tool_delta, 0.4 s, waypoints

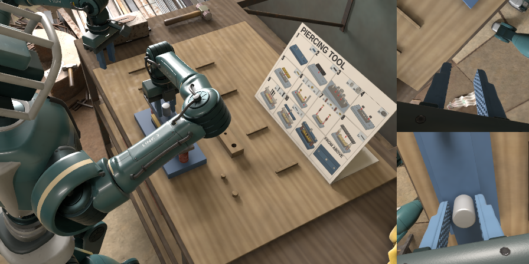R -103 910 861, 1 100 -1, 89 0 46, 32. L -286 835 999, 0 100 0, -54 0 -84, 31. Base. Camera 1065, 0 76 65, 100 1 0

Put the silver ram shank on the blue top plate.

R493504461499500500528 L500500500 B500500500
